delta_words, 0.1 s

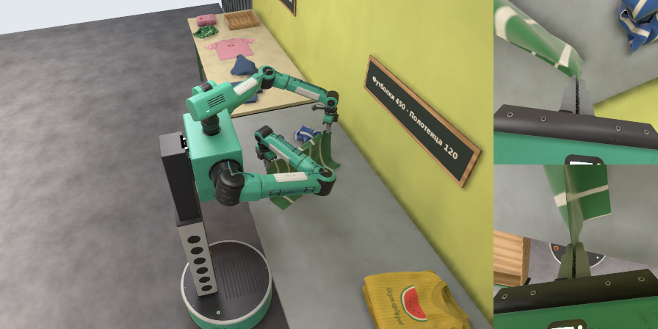R 30 1245 1342, 5 100 4, 62 0 -79, 2. L 392 1256 1626, 0 100 0, 44 0 90, 2. Base. Camera 2297, -4 68 74, 100 6 0

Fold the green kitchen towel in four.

R left 17 down 23 away 21 tipnear 1 tipleft 1 close 2 L left 18 down 23 away 22 tipaway 0 close 2 B500500500
